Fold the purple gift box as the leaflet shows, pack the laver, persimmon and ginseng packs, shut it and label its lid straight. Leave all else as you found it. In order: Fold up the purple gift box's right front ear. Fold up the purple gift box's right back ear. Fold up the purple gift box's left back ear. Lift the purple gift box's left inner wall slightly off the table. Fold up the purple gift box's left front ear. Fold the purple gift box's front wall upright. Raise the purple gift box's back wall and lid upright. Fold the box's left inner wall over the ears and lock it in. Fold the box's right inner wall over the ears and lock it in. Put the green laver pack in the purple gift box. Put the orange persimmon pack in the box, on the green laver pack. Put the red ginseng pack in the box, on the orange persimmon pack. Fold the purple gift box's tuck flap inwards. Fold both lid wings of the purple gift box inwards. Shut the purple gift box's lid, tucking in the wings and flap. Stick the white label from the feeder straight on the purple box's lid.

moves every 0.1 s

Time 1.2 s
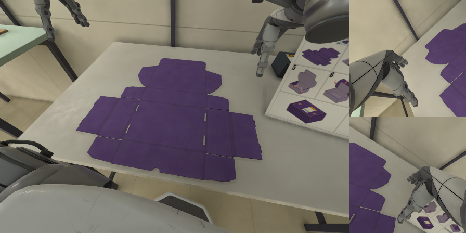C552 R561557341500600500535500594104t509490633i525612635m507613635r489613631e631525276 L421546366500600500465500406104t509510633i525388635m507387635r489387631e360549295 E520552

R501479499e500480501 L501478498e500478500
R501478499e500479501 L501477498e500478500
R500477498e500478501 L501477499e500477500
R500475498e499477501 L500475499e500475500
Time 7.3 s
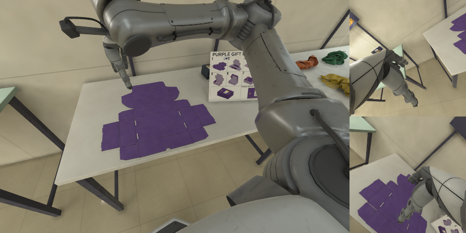C546 R459561348500600500454500589104t509490633i525612635m507613635r489613631e554528356 L346549261500600500546500411104t509510633i525388635m507387635r489387631e357553168 E473546

hold
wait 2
R508513520504493506500t500502501i500498501m500498500r500498500 L508512522500506500500
R514526539508485511500t501505501i500494501m500494500r500494500 L514524544500512500500
R518531547509483512500t501508500i500491500m500491500r500491500 L517527551500513501500
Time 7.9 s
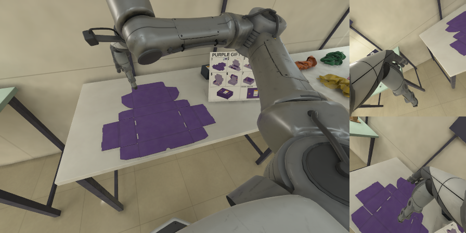C546 R461567356493600505446492584100t509493634i525608636m507610635r489610631e565536357 L349555270501600499538499407104t509510633i525388635m506387635r489387631e358548171 E473546

R518528542509485512500t502510500i500493499m500490500r500490500 L516525547501512501500e499470513
R517526535509485512500t502510500i500495498m500490500r500490500 L513525541502511500500e493490522
R519526529509485512500t502510500i500495499m500489500r500490500 L514526539503512499500e485520535
R525528524509485512500t501505500i500495500m500495500r500495500 L519527542502512500500
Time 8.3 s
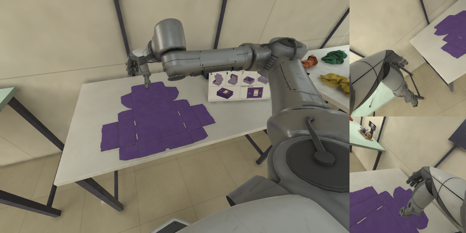C546 R466577370477597513433475569079t511504634i525600635m506598635r489599631e586551351 L353564286500600499524499403104t509510633i525388635m506387635r489387631e354543179 E473546

R532531518507487510500t501504500i500494500m500495500r500495500 L525528545501512500500
R540533511506490508500t501503500i500494500m500497500 L533527544501510500500
R547532502505492507500t500506500i500497500m500498500 L538527540501507501500
R551532493505492507500t500499500 L542526536501505501500
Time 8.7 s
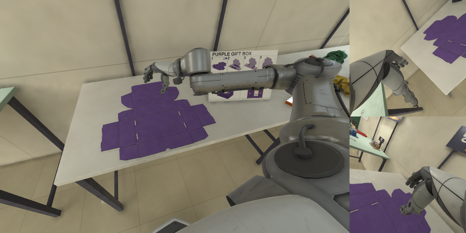C546 R482591377461590518426458552065t512511634i525592635m506592635r489592631e608560338 L367578307500600500507500400104t509510633i525388635m506387635r489387631e349559200 E473546

R552532487504492507500t500499500i500499500m500499500 L545526533501505500500
R551532486504492506500t500499500 L547525531501504500500
R551532487504492506500 L547525530501504500500
R550532488504492506500 L548525530501504500500
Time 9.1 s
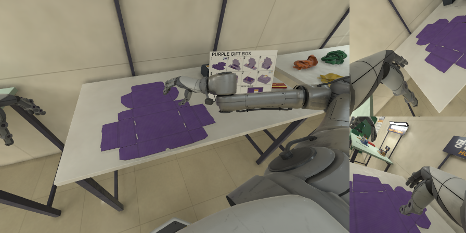C546 R500603372452586519425449541065t512510634i525591635m506591635r489592631e627564319 L384588319500600500502500400104t509510633i525388635m506387635r489387631e351571220 E473546

R551532487504492505500 L548525530501504500500
R552533486504492505500e523526455 L548525530501504500500
R552533486504492506500 L548526530501504500500
R553534487504492506500 L549526530501504500500
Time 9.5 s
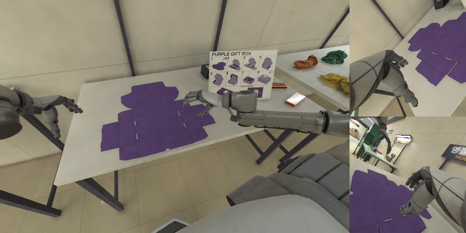C546 R524618366442579518425439527065t512510634i525591635m506591635r489592631e638575299 L407600335500600501495501400104t509510633i525388635m506387635r489387631e358582240 E473546

R552532488504492506500 L549526530501504500500
R547529489503492505500 L548526530501504500500
R528517493502495503500 L548526530500504500500
R509505497 L548526530501504499500
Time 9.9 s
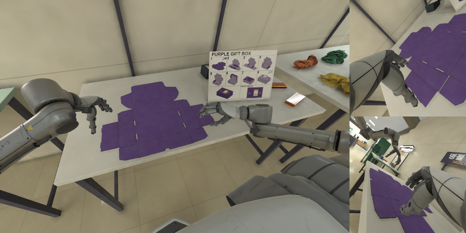C546 R542629362435574515428433517065t512510634i525591635m506591635r489592631e641581287 L425611346500600501490501401104t509510633i525388635m506387635r489387631e370591258 E473546

L547526530501504499500
L547526530501504500500
L548525530501504500500
R500499499 L548526530501504500500
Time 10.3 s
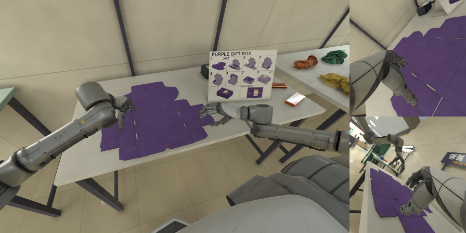C546 R542629361435574515428433516065t512510634i525591635m506591635r489592631e641580287 L449623361500600501483501402104t509510633i525388635m506387635r489387631e386597273 E473546

L547526530501504499500
L542523527501504499500
L524514516
L507504504
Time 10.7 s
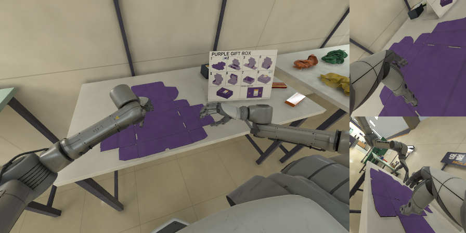C546 R542630361435574515428433516065t512510634i525591635m506591635r489592631e640580287 L466632371500600500477500403104t509510633i525388635m507387635r489387631e402599282 E473546

hold
hold
L498499499501500500500
hold
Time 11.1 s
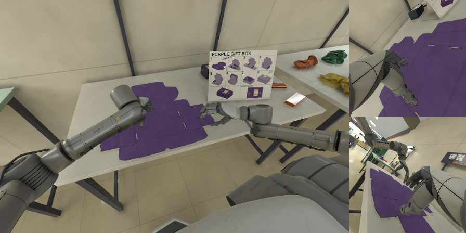C546 R542629361435574515428433516065t512510634i525591635m506591635r489592631e641580287 L466633372500600501478501403104t509510633i525388635m506387635r489387631e402600282 E473546

hold
hold
R498508497 L499519498e501507496
R496518497 L498538498e504515492
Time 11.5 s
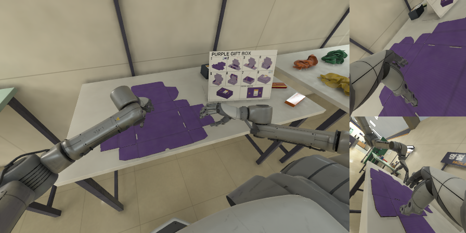C546 R542630361435574515428433516065t512510634i525591635m506591635r489592631e640581287 L466633372500600502477502403104t509510633i525388635m506387635r489387631e401601281 E473546

R495522497 L498537498
R496521497 L499524498
R497517497 L500518498
R496512497 L500515499
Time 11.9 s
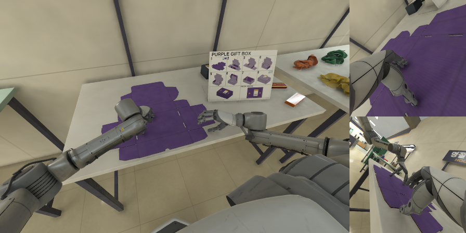C546 R540640360434574515428433516065t512510634i525591635m506591635r489592631e638588287 L466647372500600503477503403104t509511633i525388635m506388635r489387631e403607278 E473546

R492507497 L499514498
R489502498 L499514498
R488500498
R490499497t500498500 Lt500498501m501499502
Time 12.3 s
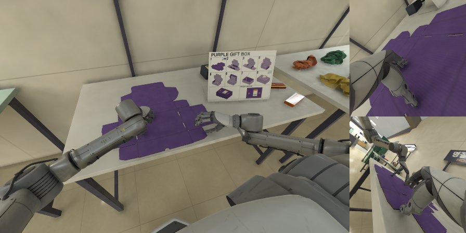C546 R537642361435574515427433516064t512511634i525591635m506591635r489592631e637590289 L466648373500600503477503403104t509512633i525388635m506388634r489387631e403607279 E473546

R491496497 Lm501498502
R493491497t500502501
R494486498t501505501 Lt501496501m501497502
R494483498t501509501
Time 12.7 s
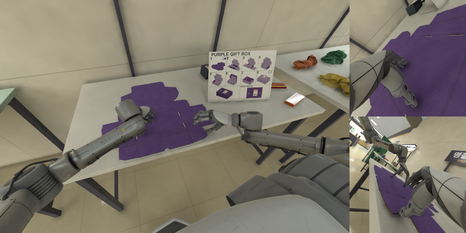C546 R535638360435575515427434516073t511502634i525591635m506591635r489592631e637588289 L466648373500600504477504403104t508513632i525388635m506389635r489387631e403607279 E473546

R493481497t502512501 Lt501495502m501496502
R491480497t502514500 Lt501494502m501496502
R487480495t503516500
R484481495t503517500 Lt501494502m501495501
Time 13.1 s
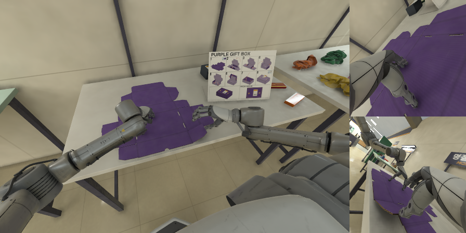C546 R533631359436575515427434516073t511502634i525591635m506591635r489592631e638584291 L465647373500600504477504403104t508512632i525388635m506389635r489387631e403607279 E473546

R481483494t503519500 Lt501493502
R482487495t503520500
R497497500t503519500
R516506508t502512499 Lt501493502
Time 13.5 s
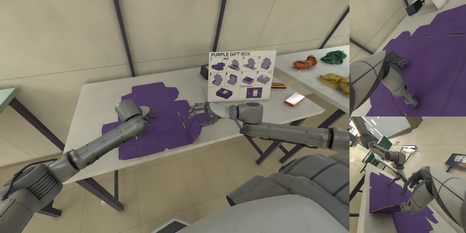C546 R529625358436575515426434516056t514520634i525591635m506591635r489592631e639581292 L466647373500600504477504403104t509511633i525388635m507387635r489387631e403607279 E473546

R532519511t501504500 Lm501496501
R534531511t499497500
R521536506t498489501
R504532501t498489501 Lt501492502
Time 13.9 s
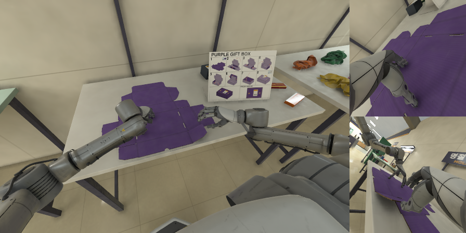C546 R540634361434574515428433516054t514521634i525591635m506591635r489592631e639586289 L466647373500600504477504403104t509511633i525388635m507388635r489387631e403607279 E473546

R493520498t499492500
R488507497 Lm500495501
R483499495
R479495494 Lt501491502
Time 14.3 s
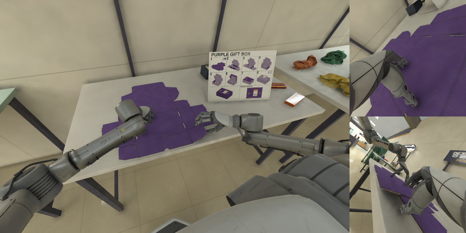C546 R536641360434574515428433516064t512511634i525591635m506591635r489592631e637591289 L466647373500600504477504403104t509511632i525388635m507388635r489387631e403607279 E473546

R477483493
R475471492
R470469491
R465475489 Lt501492502
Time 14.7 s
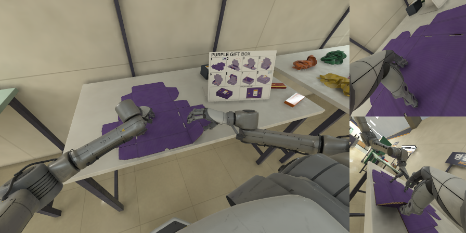C546 R525631357435574515427433516065t512510634i525591635m506591635r489592631e637588292 L466647373500600504477504403104t509512632i525388635m506388636r489387631e403607279 E473546

R461487488 Lm501495500
R459499487 Lt501494501
R461511488
R466520490 Lt501494501m501494500
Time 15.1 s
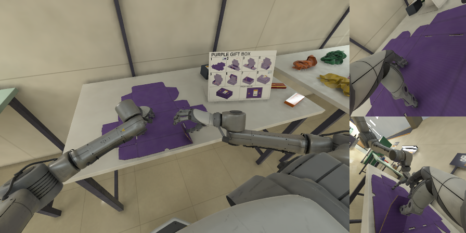C546 R508630351435574515427433516065t512510634i525591635m506591635r489592631e631595298 L466647373500600504477504403104t509512632i525388635m507388635r489387631e403607279 E473546

R474527492t500502501
R481528494
R490518497 Lm500495501
R498504500t500499500
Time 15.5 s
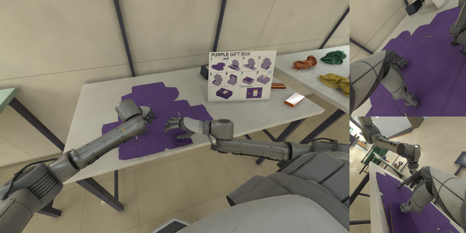C546 R500639349435574515427433516059t513516634i525591635m506591635r489592631e626605299 L465648373499600503477503403104t509511632i525388635m507387635r489387631e403607280 E473546

R505487502t499495500
R514468505t499493500
R525460508t499495500
R533463510t500498500
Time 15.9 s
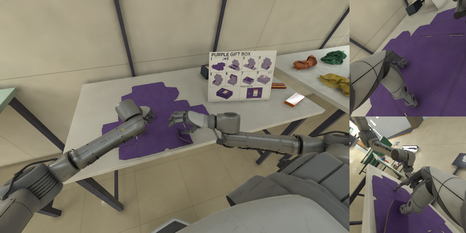C546 R506628351435574515427433516065t512510634i525591635m506591635r489592631e631595299 L466647373500600504477503403104t509511632i525388635m506387635r489387631e403607279 E473546

R541470514
R546478518t500501500e519468483
R539487526
R526495536
